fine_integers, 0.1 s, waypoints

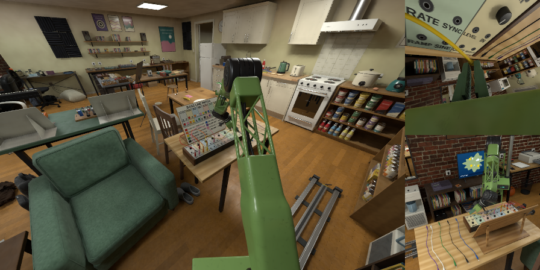R 939 -126 899, 3 -68 -73, 99 -8 11, 9. Base. Head -2 35. Camera 28 192 1493, 82 -3 -57, -3 -100 0
93901,-12579,89913,18663,16521,-6181,892,0,0,0,-329,6055

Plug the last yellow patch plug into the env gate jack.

93202,-11110,90331,20049,16349,-4970,38,9,-49,3,-355,6064
